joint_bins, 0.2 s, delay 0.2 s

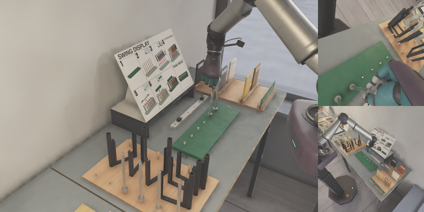R joints 37 56 -25 76 33 72 -161, 390 -391 175, 1 -31 -95, 0 95 -31, 1, tips 15 35 125, 16 59 126, 6 44 74, -10 40 66, -22 39 60. Torso joints 830. Base. Camera 393 773 773, 17 -83 -53, -98 -21 1

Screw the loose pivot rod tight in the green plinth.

122 125 116 141 158 108 188 0 128 132 126 128 124 126 128 128 127 128 128 127 128 128 127 128 128 128 128
